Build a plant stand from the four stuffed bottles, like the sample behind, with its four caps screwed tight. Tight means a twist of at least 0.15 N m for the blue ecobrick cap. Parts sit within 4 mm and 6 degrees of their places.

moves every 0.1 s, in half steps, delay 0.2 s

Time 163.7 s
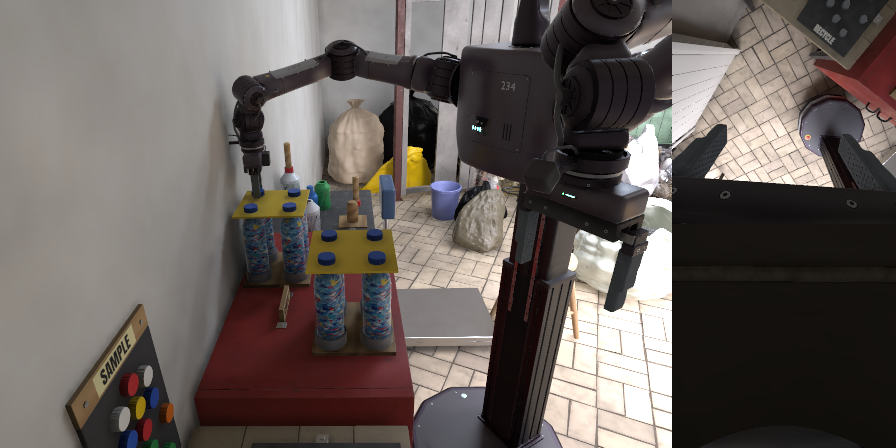C526 R439616551500600500465500594047e505527581 L566574362500600500452500588110e634491397

R501498501500464500500
hold
hold
hold
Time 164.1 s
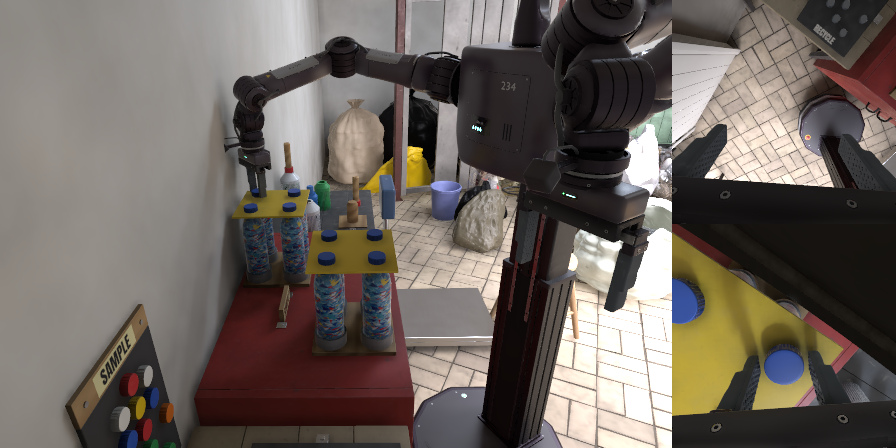C526 R439616551500600500438500578039e505526580 L566574362500600500452500588110e634491397

hold
R504500501
R504506501
R504514501500504500500e495500487
R504514501500518500500
R503516503500538500500
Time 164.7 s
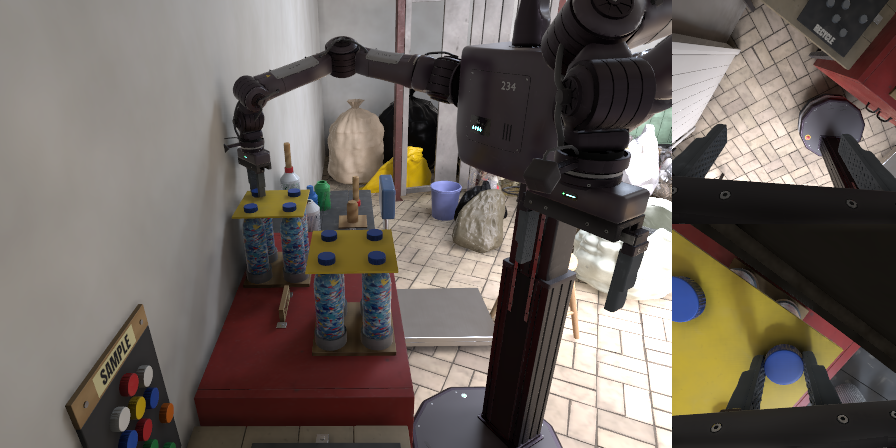C526 R439616551500600500438500579036e505526580 L567574362500600500452500588110e634491397

R503516503499560499500
R503516503499578499500
R503516503500586500500
R503516503500588500500
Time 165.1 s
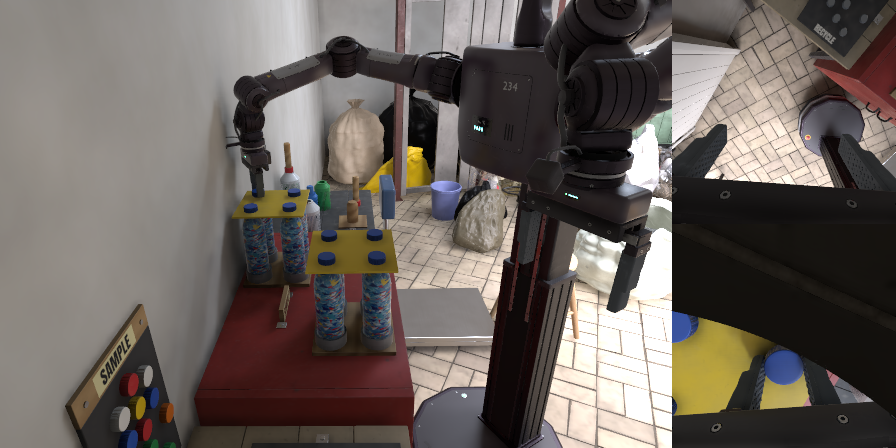C526 R439616551500600501476499597036e505528580 L567574362500600500452499588110e633491397

R503516503499588499500e497512497
R503516503500584500500
R503516503500568500500
R503516503500548500500
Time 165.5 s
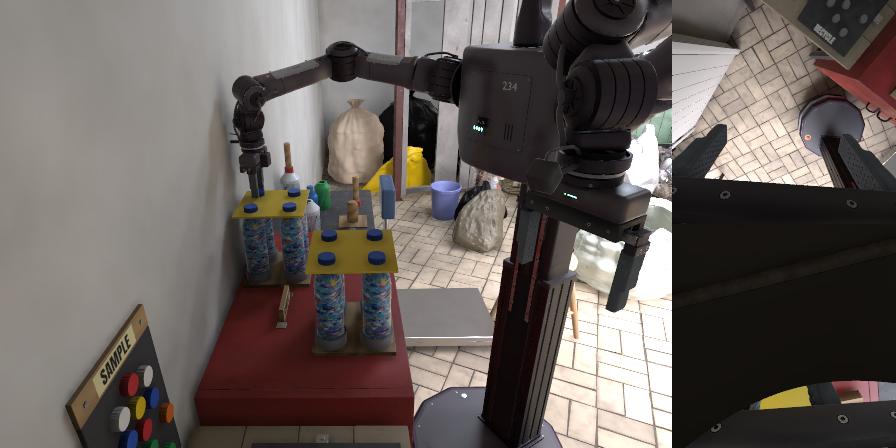C526 R439616551500600501539499592036e504530580 L567574362500600500452500588110e633491397

R502516504500526500500
hold
hold
R502508504
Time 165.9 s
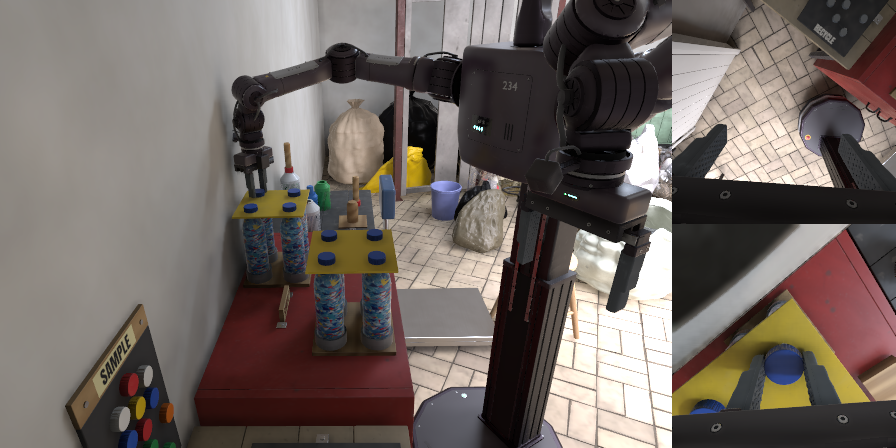C526 R439616551500600501559499581036e504531581 L567574362500600500452500588110e633491397

R503502503499500499511
R503500503
hold
hold
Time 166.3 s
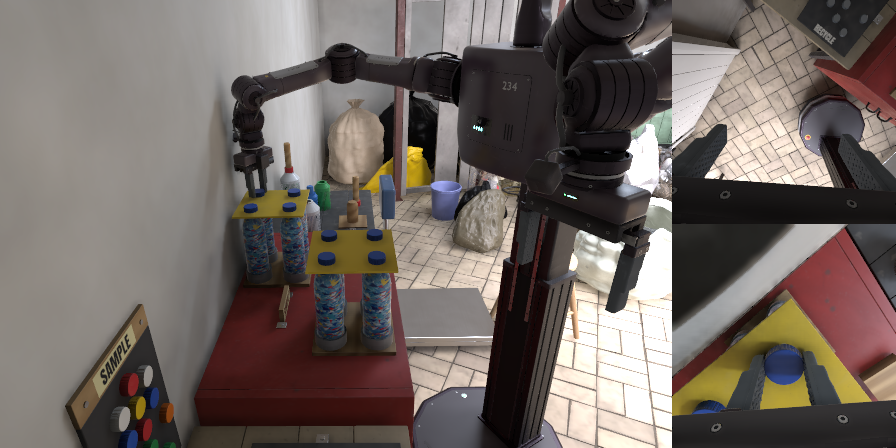C526 R439616551500600501559499581036e504531581 L566574362500600500452500588110e633491397

hold
hold
R504498501500496500500
R503498503500470500500
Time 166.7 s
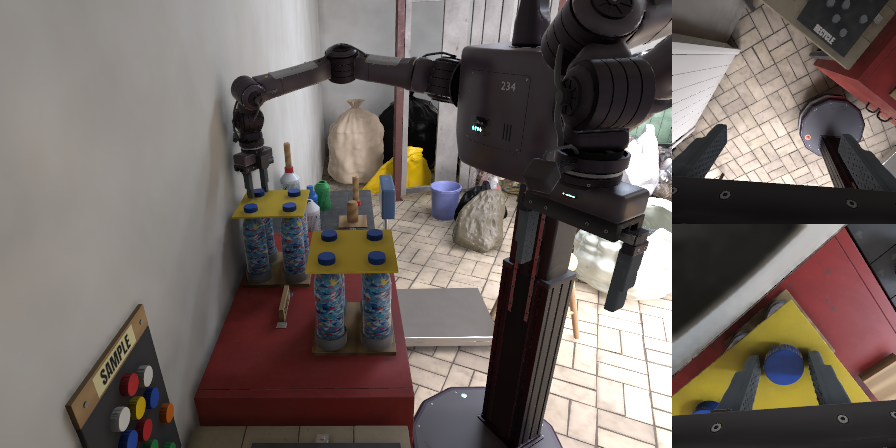C526 R439616551500600500559500581047e504531581 L567574362500600500452500588110e634491397

R501498501500440500500
R503498500500416500500e498490490
R503498500500402500500
R504498501500398500500e497484486
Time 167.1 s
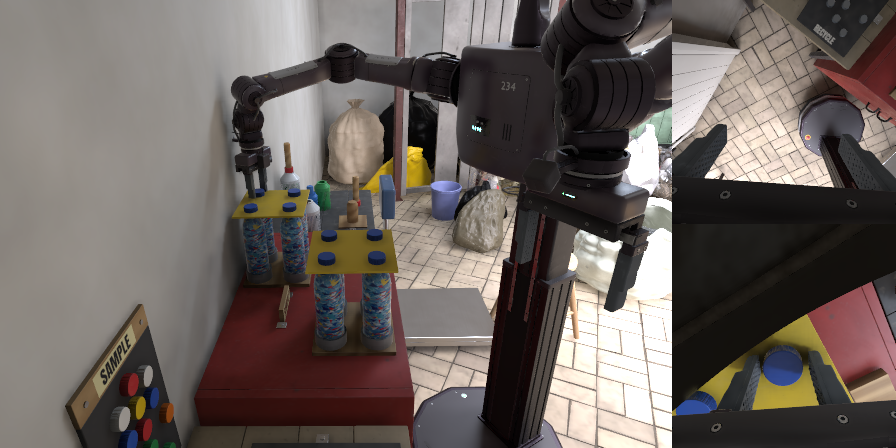C526 R439616551500600500522500598047e505530581 L566574362500600500452500588110e634491397

R503498500500400500500
R503498500500414500500
R504500501500434500475
R504500501500464500500
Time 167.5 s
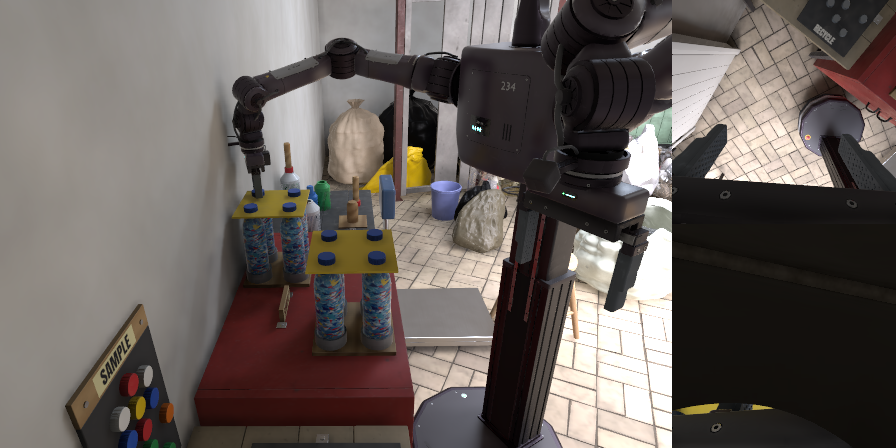C526 R439616551500600501458500591047e505527580 L566574362500600500452500588110e634491397

R503498500500488500500
hold
hold
hold
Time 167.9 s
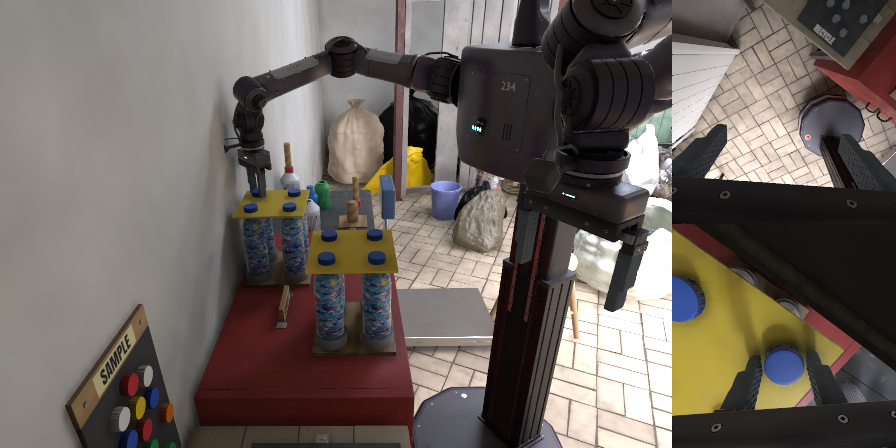C526 R439616551500600501438500578036e505526580 L566574362500600500452500588110e634491397

R503500503
R503506503
R504512501500504500500
R504514501500518500500
R503514503500538500500
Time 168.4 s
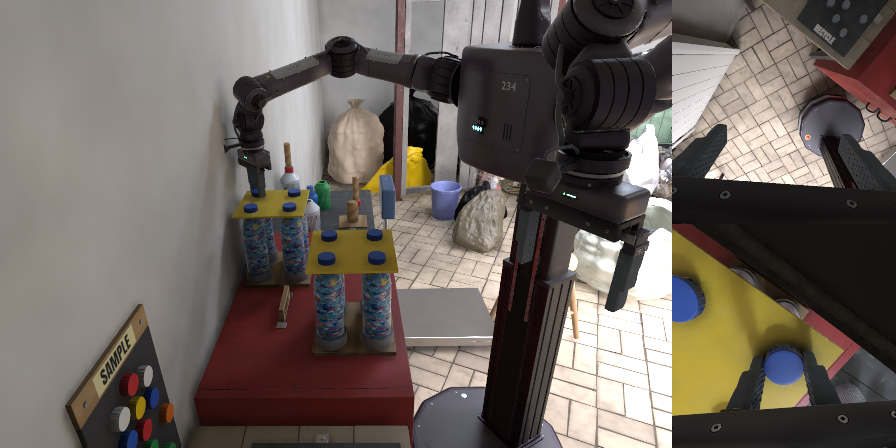C526 R439616551500600501439499579036e505527580 L567574362500600500452500588110e634491397

R503514503500560500500
R503516503500578500500e497512497
R503516503500586500500e497512497
R503516503500588500500e497518500
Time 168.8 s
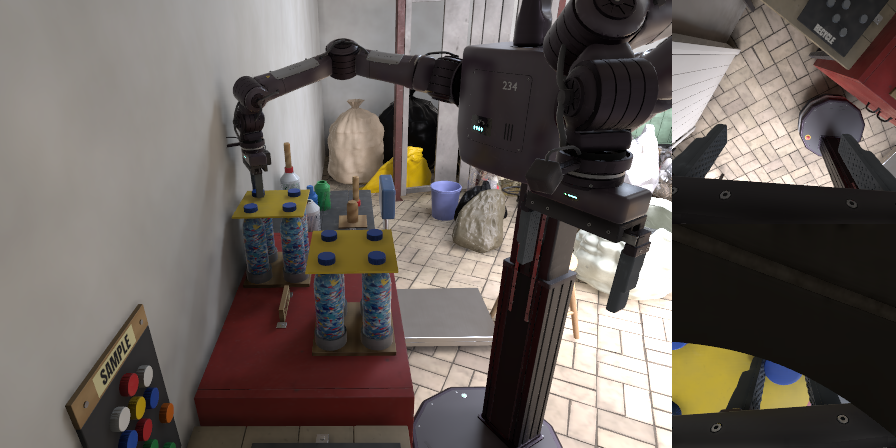C526 R439616551500600501476499597036e504528580 L567574362500600500452500588110e633491397

R502516504500588500500e497520500
R502516504500584500500e499518501
R502516504500568500500e499510499
R502516504500548500500
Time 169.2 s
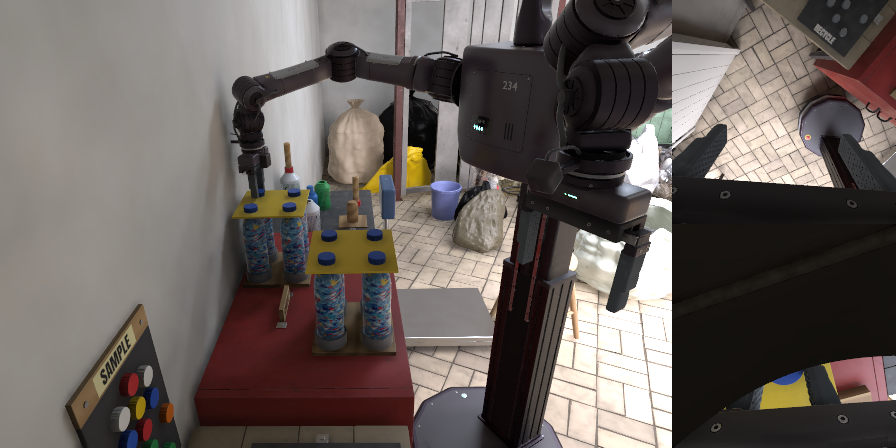C526 R439616551500600501539500592036e504531581 L567574362500600500452499588110e633491397

R503516503500526500500
hold
hold
R502508504
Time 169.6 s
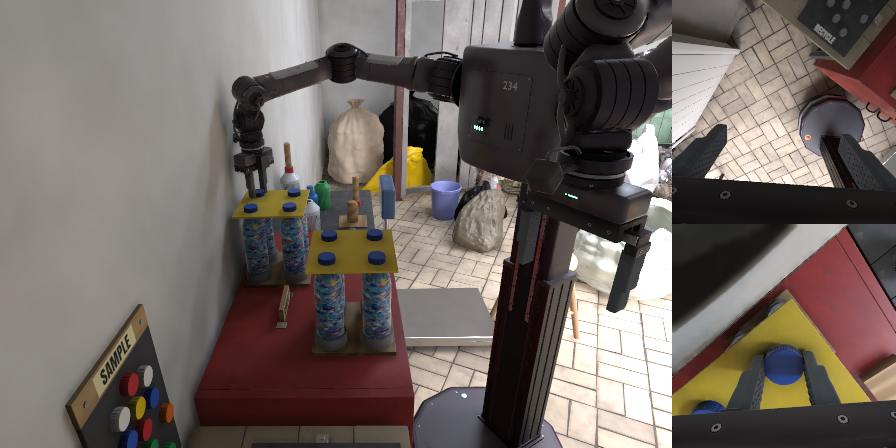C526 R439616551500600500559500581036e504531581 L567574362500600500452500588110e633491397

R502502504500500500512
R503500503
hold
hold
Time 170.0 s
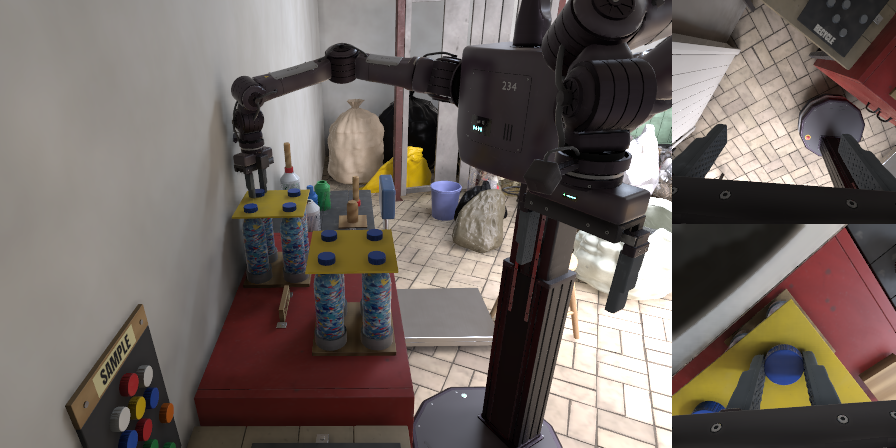C526 R439616551500600500559499581036e504531581 L566574362500600500452500588110e633491397

hold
R504498501
R504498501500496500500
R503498500500470500500
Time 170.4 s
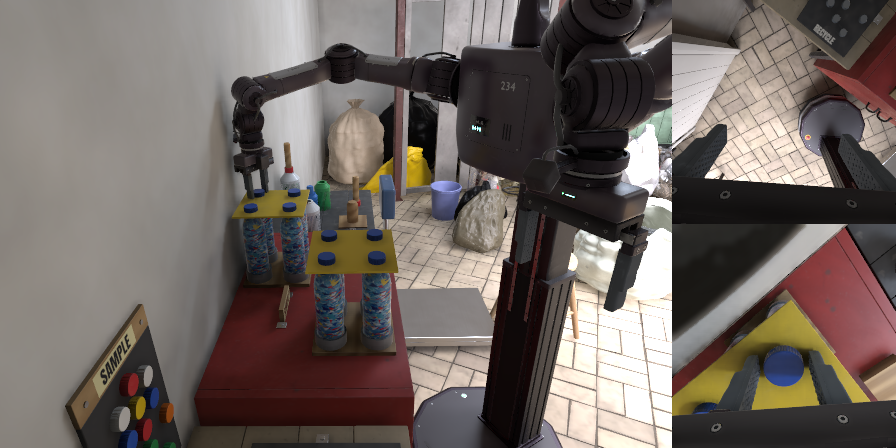C526 R439617551500600500559500581048e505531581 L566574362500600500452500588110e634491397

R503498500500440500500
R503498500500416500500
R504500501500402500500
R504500501500398500500e495486485
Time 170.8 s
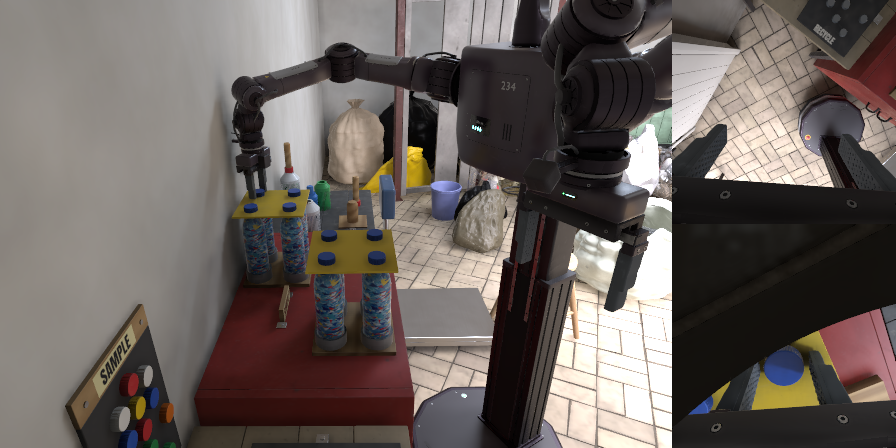C526 R439617551500600500513500599048e505530581 L566574362500600500452500588110e634491397

R503498503500400500500
R503496500500414500500
R503498500500434500474
R503500500500464500500
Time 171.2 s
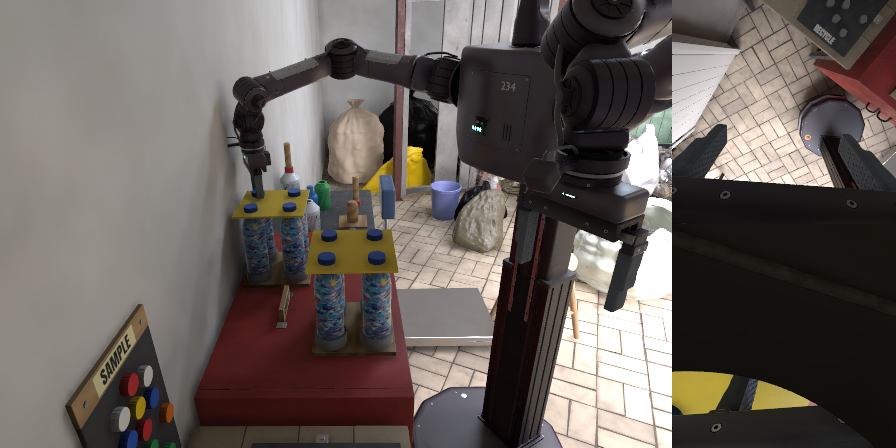C526 R439617551500600500452500587048e505527581 L566574362500600500452500588110e634491397

R503500503500488500500
hold
hold
hold
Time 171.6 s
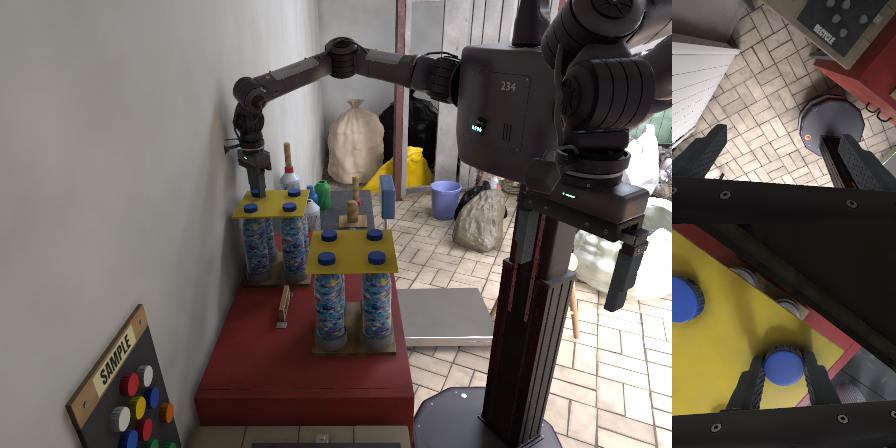C526 R439617551500600500438500578036e505527580 L566574362500600500452500588110e634491397

hold
R504506501
R504512501500504500500
R503514503500518500500
R503514503500538500500
R503514503500562500500e494510492
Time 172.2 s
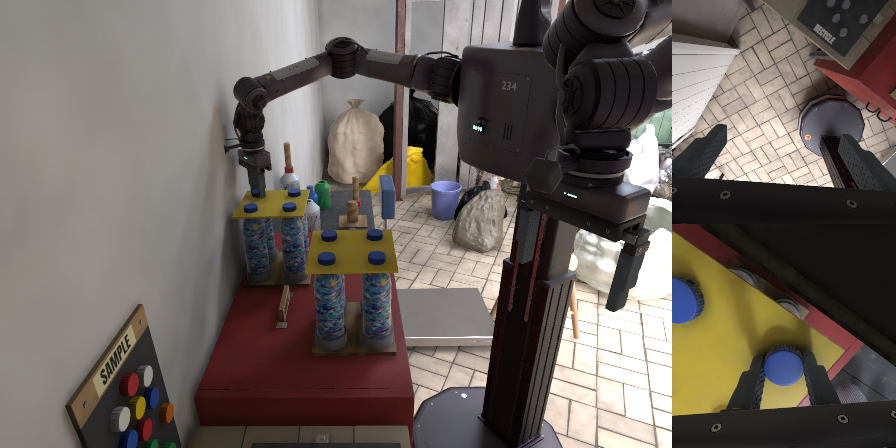C526 R439617551500600500446499584036e505527580 L567574362500600500452499588110e634491397

R503514503500578500500e495508493
R503514503500586500500
R503514503500588500500
R503514503500588500500
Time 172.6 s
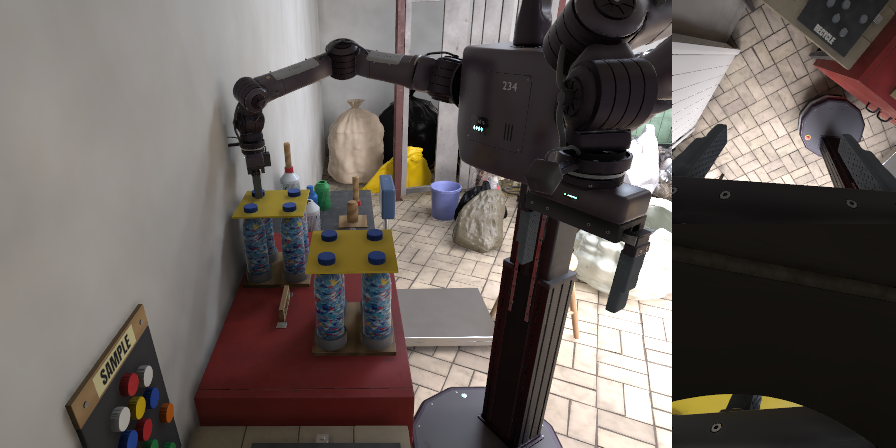C526 R439617551500600501493499600036e504529580 L567574362500600500452500588110e633491397

R503514503500584500500
R503514503500568500500
R503514503500548500500
R503514503500526500500
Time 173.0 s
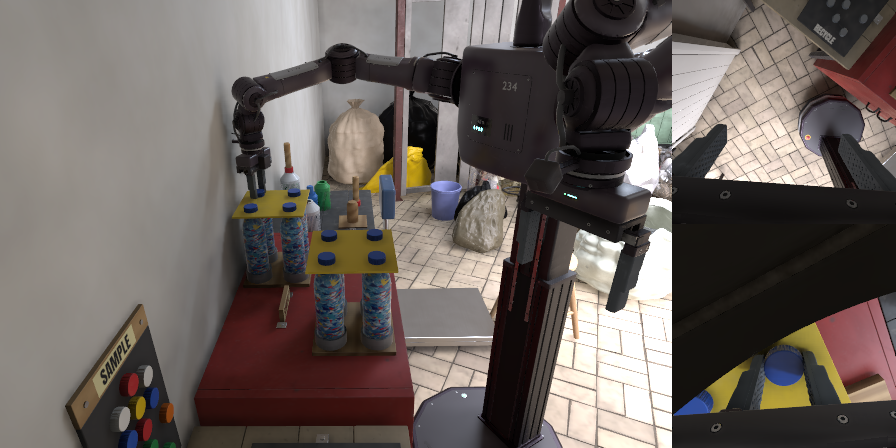C526 R439617551500600500553500585036e504532581 L567574362500600500452500588110e633491397

hold
hold
R503508503
R503502503500500500512
hold
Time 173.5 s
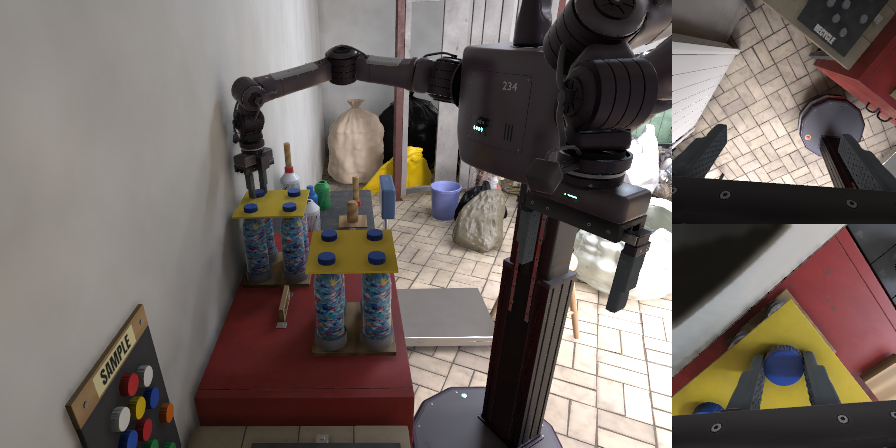C526 R439617551500600500559500581036e504532581 L567574362500600500452500588110e633491397

R503500503
hold
R504500501500496500500
R504500501500470500500e495490487
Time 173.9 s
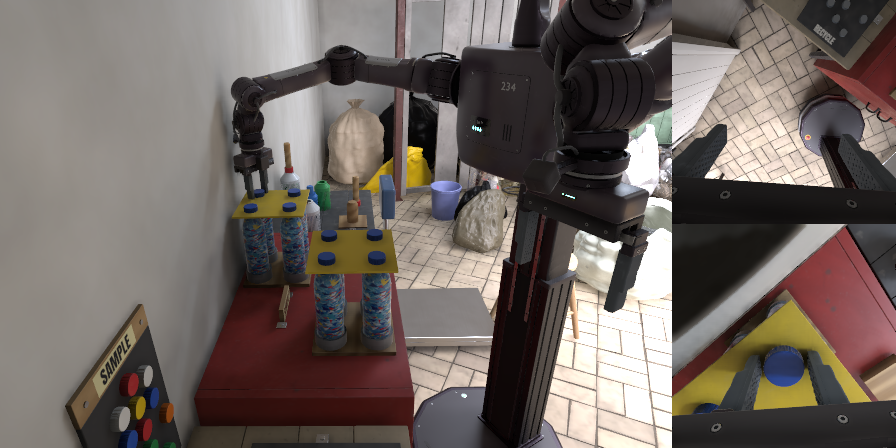C526 R439617551500600500559500581048e504532582 L566574362500600500452500588110e634491397

R503500500500440500500
R504500498500416500500
R506500500500402500500
R504500501500396500500
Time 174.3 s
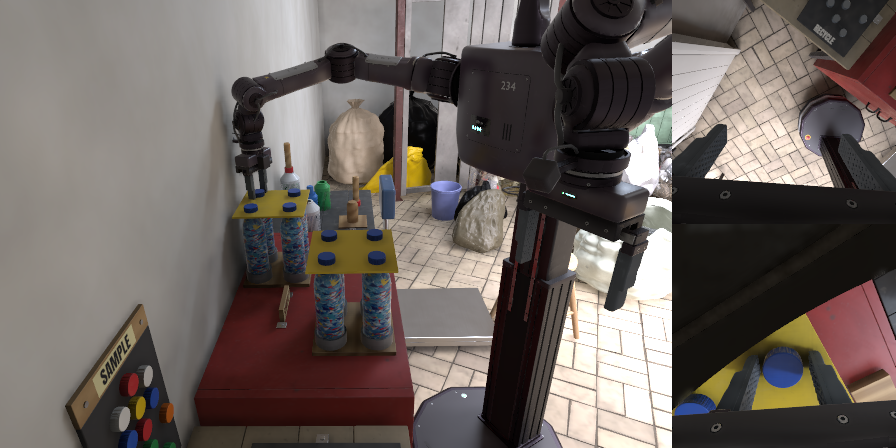C526 R439617551500600500531500595048e505530581 L566574362500600500452500588110e634490397

R503500503500398500500e495486485
R504500501500414500500
R503500500500434500474
R503498500500464500500
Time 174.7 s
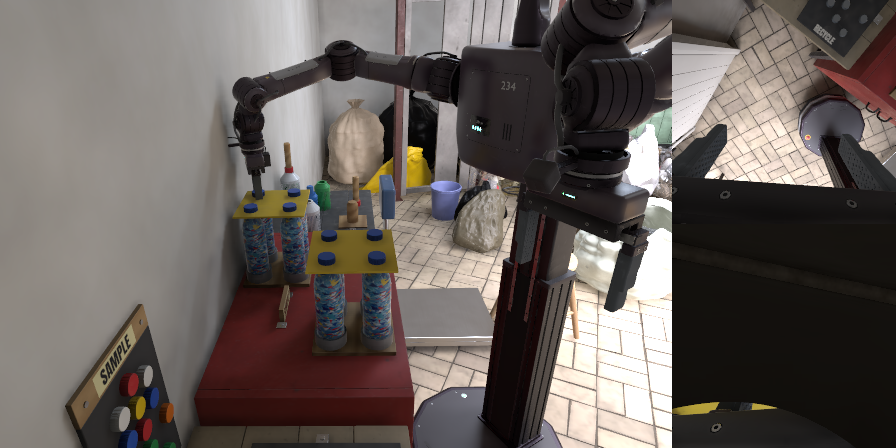C526 R439617551500600500458500591048e505527581 L566573362500600500452500588110e634490397

R501500501500488500500
hold
hold
hold
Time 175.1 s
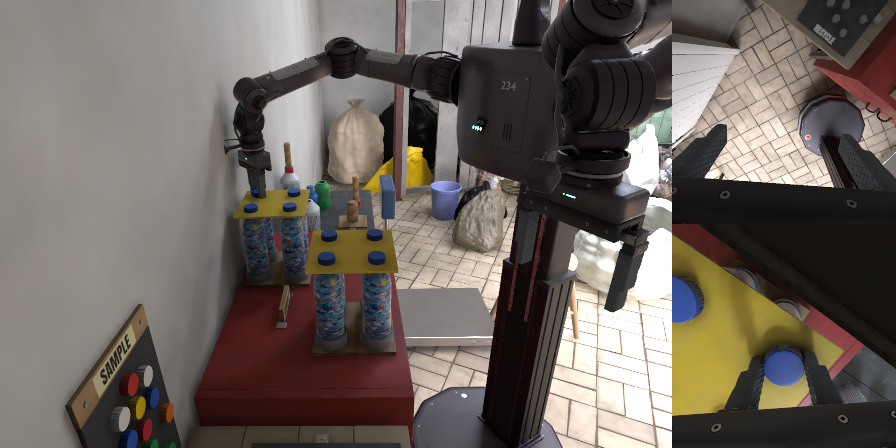C526 R439617551500600500438500578036e505527580 L566574362500600500452500588110e634490397

hold
R503506500
R503514500500504500500
R503514503500518500500
R503516503500538500500
R501516501500562500500
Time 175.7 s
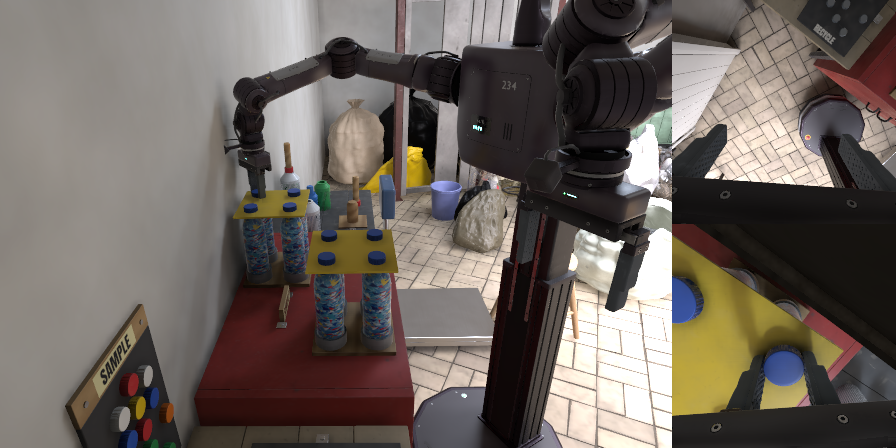C526 R439617551500600500442500582036e504527580 L567574362500600500452499588110e634490397

R500516503500582500500
R500516503500590500500e495510493
R500516503500590500500e495510493
R501516501500590500500
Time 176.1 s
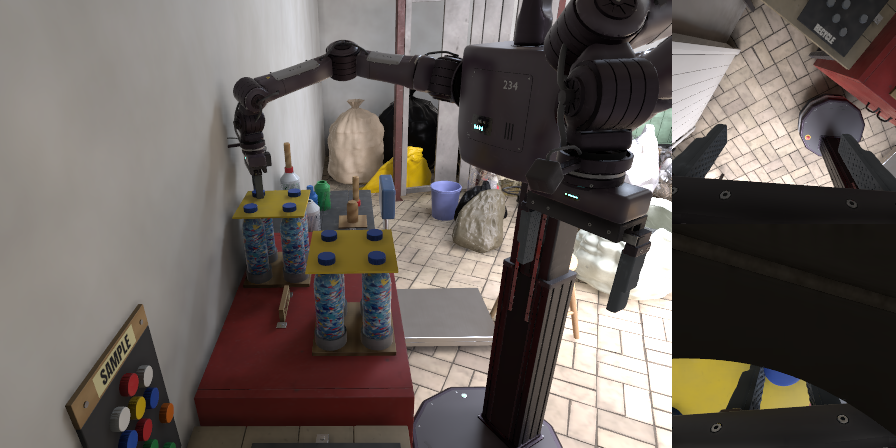C526 R439617551500600500483500599036e504529580 L567574362500600500452499588110e633491397

R500516503500588500500
R500516503500572500500
R499516504500552500500
R500516506500530500500
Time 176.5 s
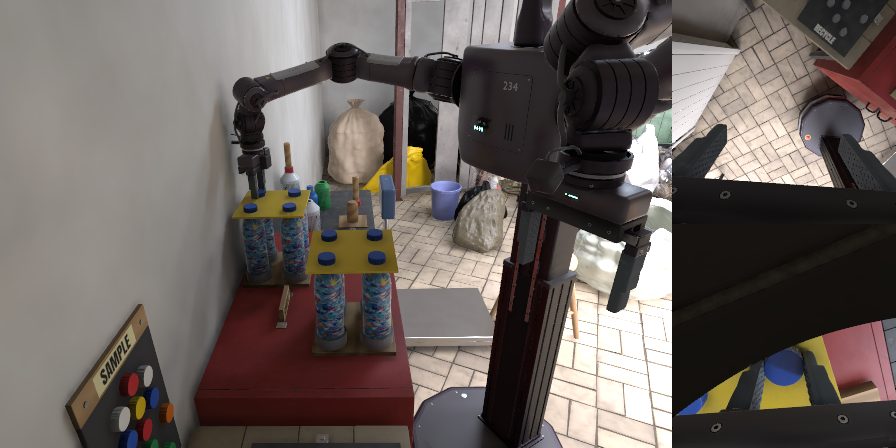C526 R439617551500600500548500588036e504532581 L567574362500600500452499588110e633491397

hold
hold
hold
R500510503
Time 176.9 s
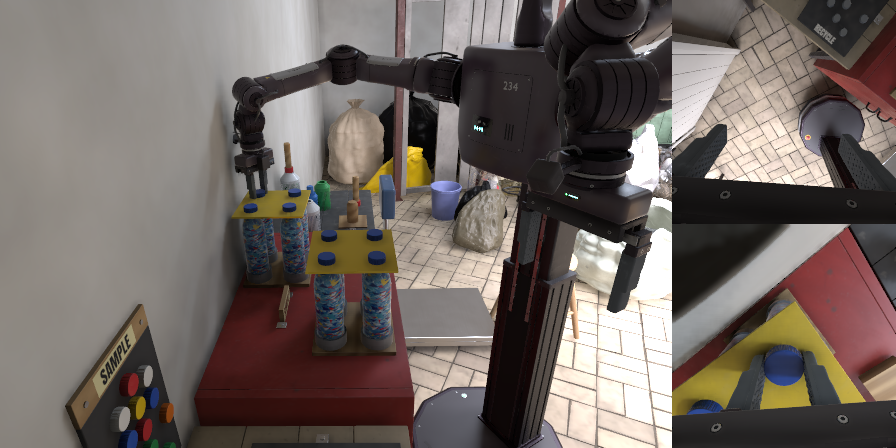C526 R439617551500600500558500582036e504532581 L567574361500600500452499588110e633491397

R500502503500504500512
hold
hold
R502502504
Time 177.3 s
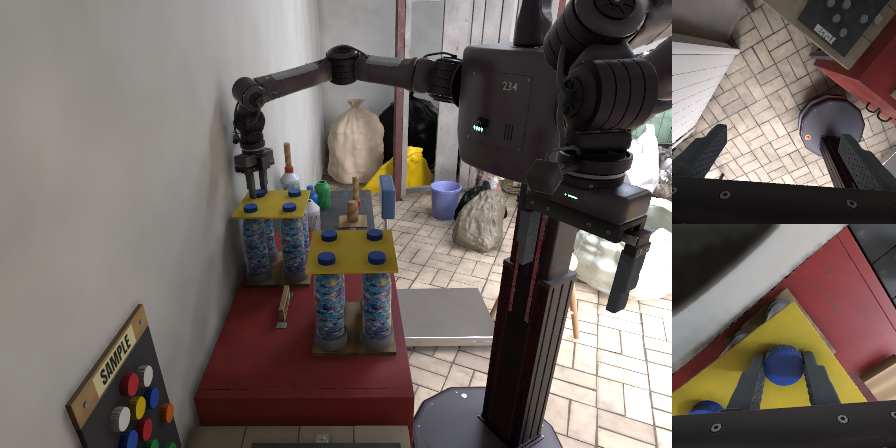C526 R439617551500600500558500581036e504532582 L566574362500600500452500588110e633491397

R501502501500496500500
R501502501500470500500
R501502501500440500500
R501502501500416500500e495484485
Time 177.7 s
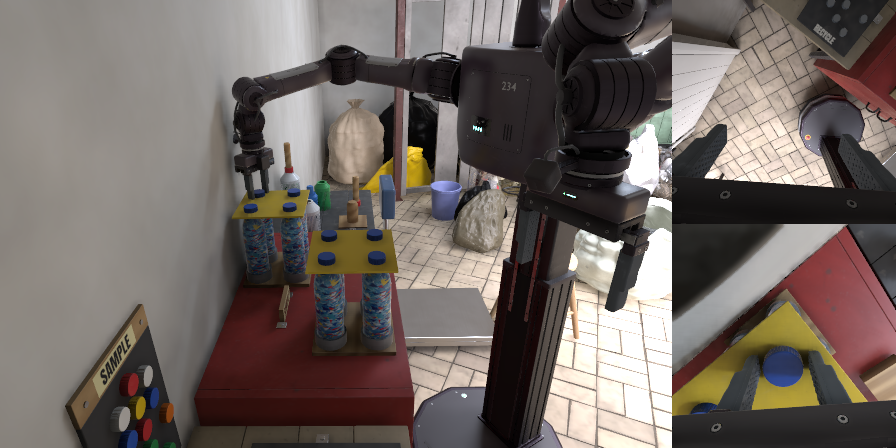C526 R439617551500600500551500586048e505532582 L567574362500600500452500588110e634491397

R504502501500402500500
R504502501500396500500
R503502503500398500500
R503502503501414499500
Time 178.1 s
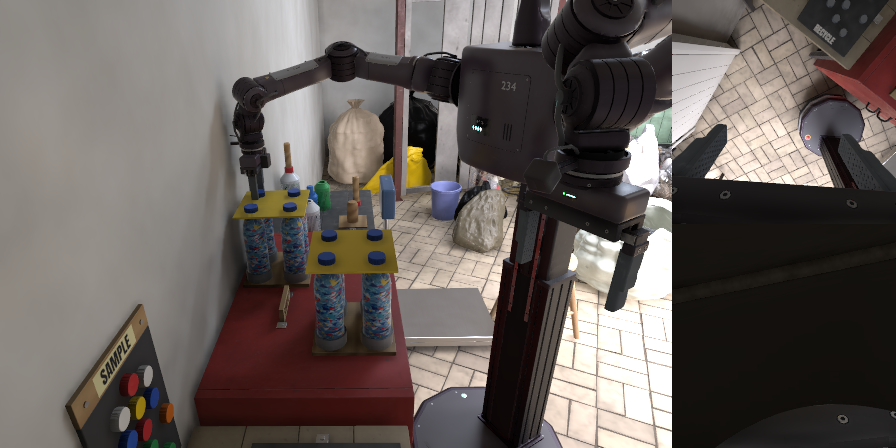C526 R439617551500600500493500600048e505529581 L567574362500600500452500588110e634491397

R503502503500434500474
R504502501500462500500
hold
hold
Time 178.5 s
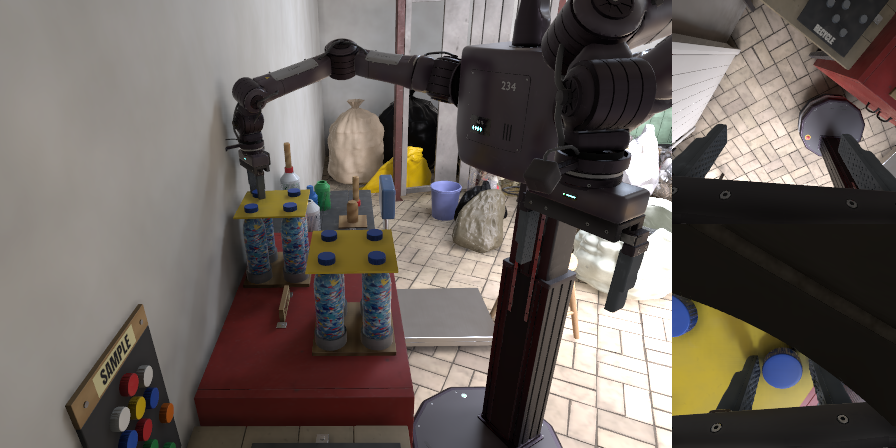C526 R439617551500600500438500579048e505528581 L566574362500600500452500588110e634491397

hold
hold
hold
R502510504
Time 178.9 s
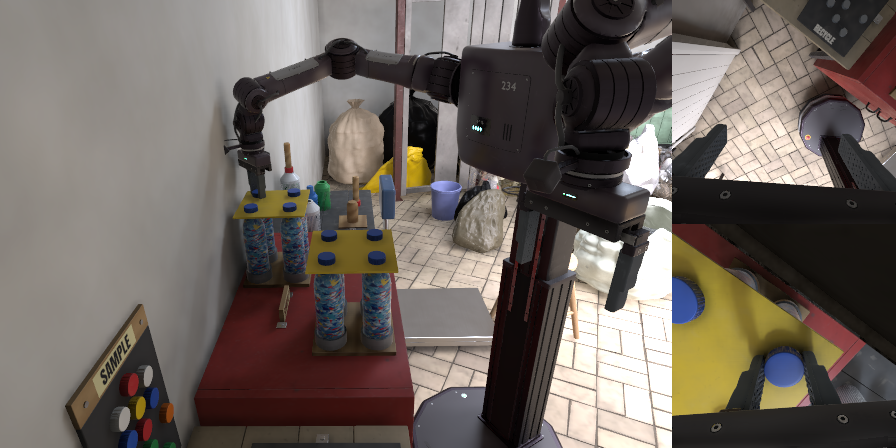C526 R439617551500600500438500578036e505528580 L567574362500600500452500588110e634491397

R502516504500506500500
R504518504500524500500
R502518504500550500500e495508493
R502518504500582500500
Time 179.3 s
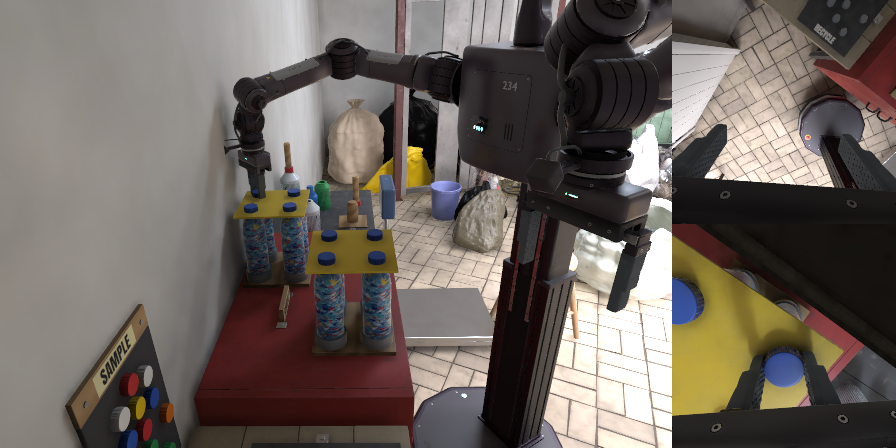C526 R439617551500600500447500585036e504528580 L567574362500600500452499588110e634490397

R502518504500604500500
R502518504500614500500
R502518504500612500500
R502518504500592500500e497514497
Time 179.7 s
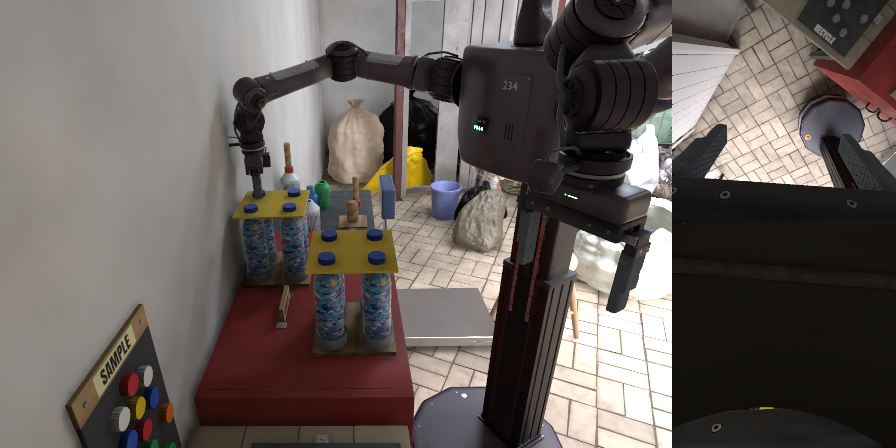C526 R439617551500600500508500600036e504531581 L567574362500600500452499588110e633490397

R502518504500566500500
R503518503500536500500
hold
hold
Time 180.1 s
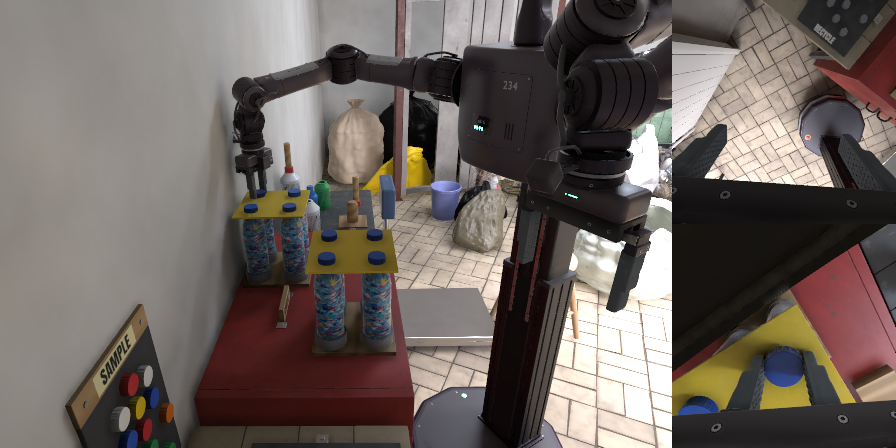C526 R439617551500600500552500585036e504532581 L567574362500600500452500588110e633490397

R501510501
R501504501500508500512
R501502501
hold
hold
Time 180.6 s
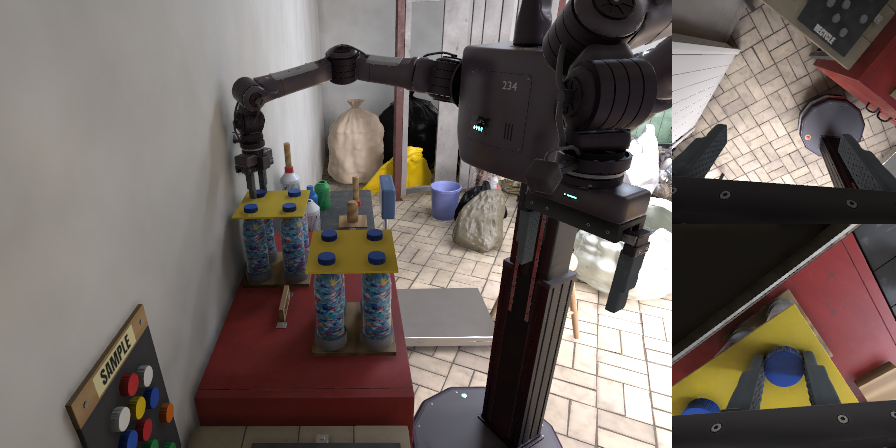C526 R439617551500600500553500585036e504532582 L566574362500600500452500588110e633491397

R503500500
R503486500
R503470500500502500540
R506446500500502500540
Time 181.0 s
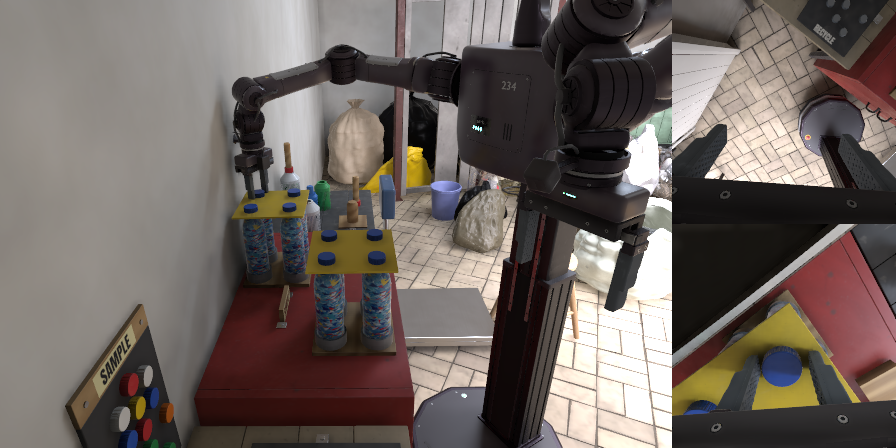C526 R439616551500600500555500584048e505531582 L566574362500600500452500588110e634490397

R509430502500502500540e502462491
R511424502500500500534e507448490
R513426504e508442486
R503442500e503454476
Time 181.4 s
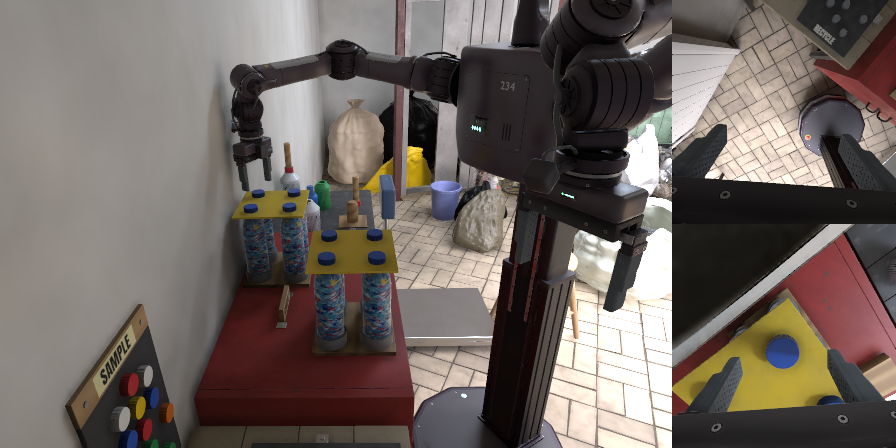C526 R439605551500600500555500583098e506524583 L566573362500600500452500588110e634490397

R491460498e496472469
R491480498e495484473
Re495496485
hold
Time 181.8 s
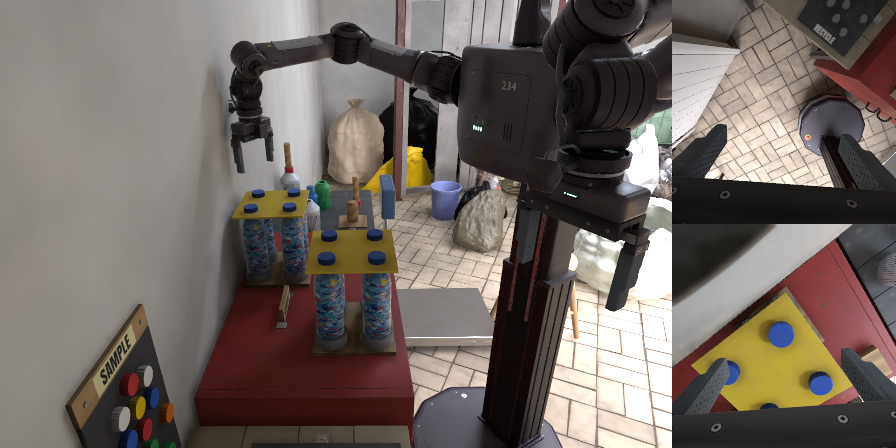C526 R439594551500600500555500584110e507516579 L567574362500600500452500588110e634490397

R506500503
hold
hold
R504500501
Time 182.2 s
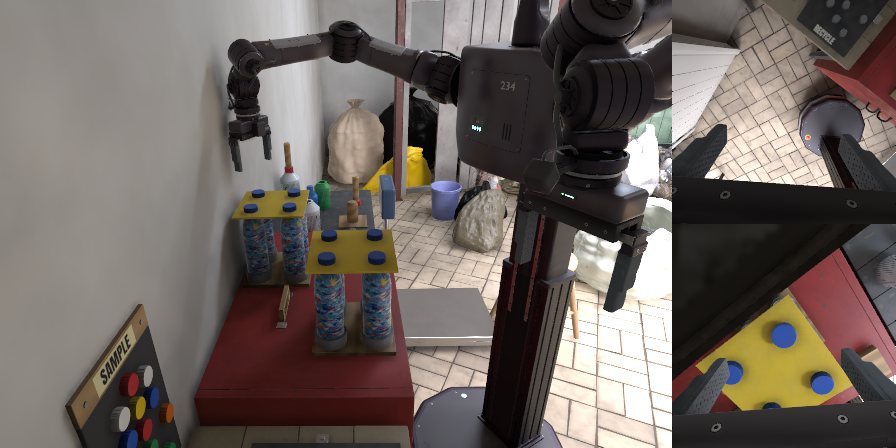C526 R439594551500600500555500584110e507517579 L566573362500600500452500588110e634490397

R504502501
hold
R504500501
hold
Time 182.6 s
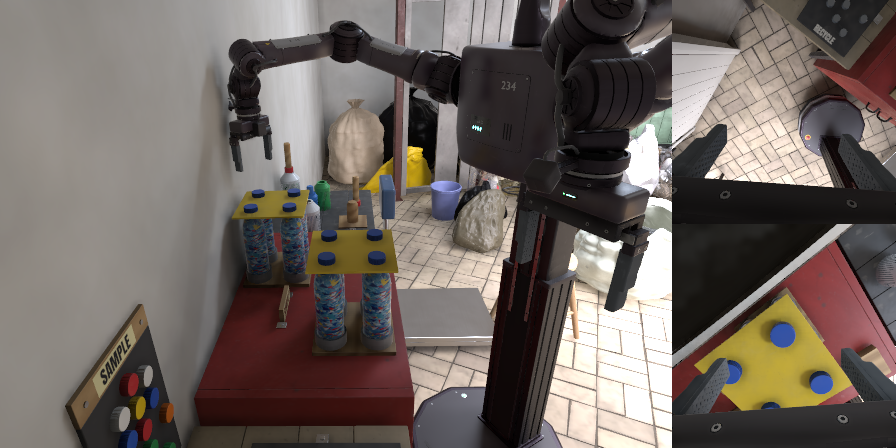C526 R439594551500600500555500584110e507517580 L566574362500600500452500588110e634490397

hold
hold
hold
hold
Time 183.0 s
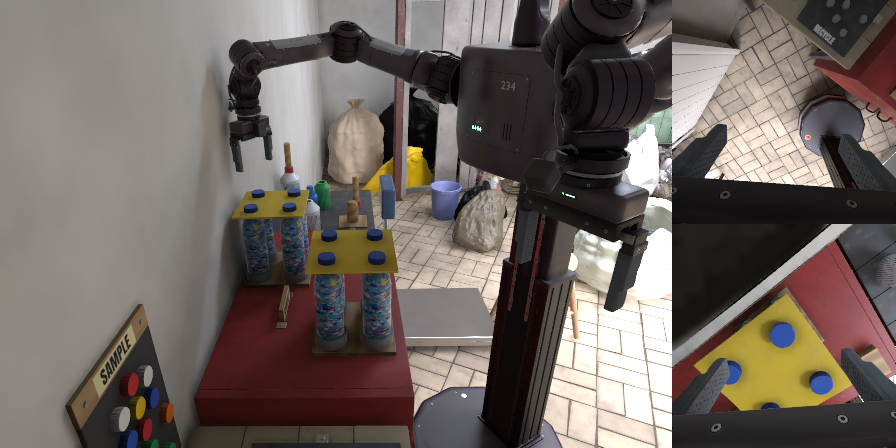C526 R439594551500600500555500584110e507517580 L566574362500600500452500588110e634490397

hold
hold
hold
hold
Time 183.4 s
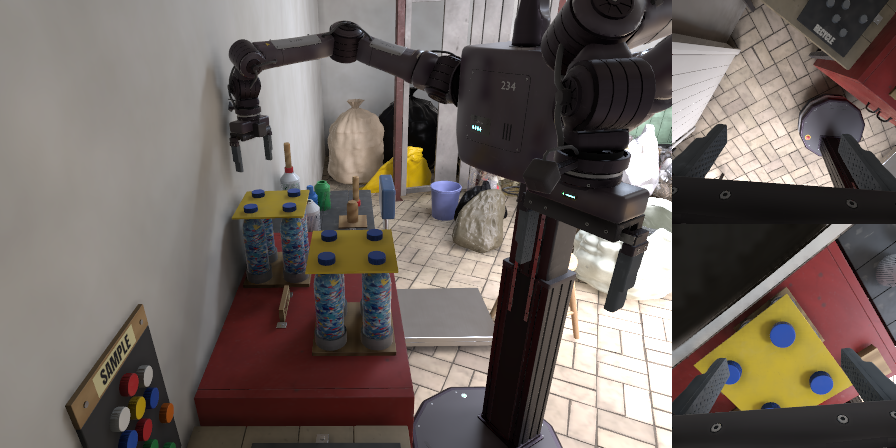C526 R439594551500600500555500584110e507517580 L566574362500600500452500588110e634490397

hold
hold
hold
hold
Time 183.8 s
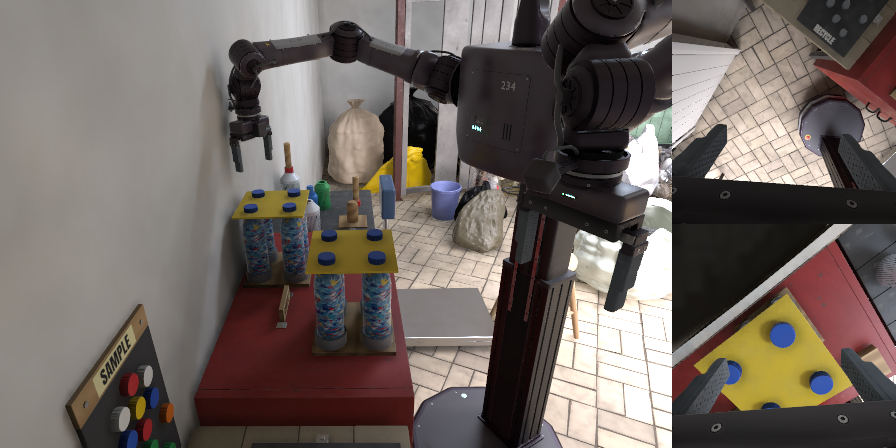C526 R439594551500600500555500584110e507517580 L566574362500600500452500588110e634490397

done
